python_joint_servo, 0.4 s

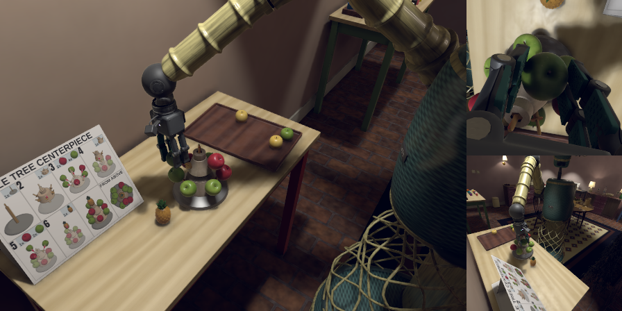R joints 131 -14 13 79 7 -56 137, 814 61 180, -13 8 -99, 84 -52 -16, 44. Torso joints 633. Camera 514 808 866, 13 -75 -65, -98 -20 3
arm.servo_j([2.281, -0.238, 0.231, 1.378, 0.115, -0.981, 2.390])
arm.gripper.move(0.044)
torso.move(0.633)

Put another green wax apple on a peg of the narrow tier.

arm.servo_j([2.291, -0.239, 0.228, 1.426, 0.112, -0.939, 2.379])
arm.gripper.move(0.036)
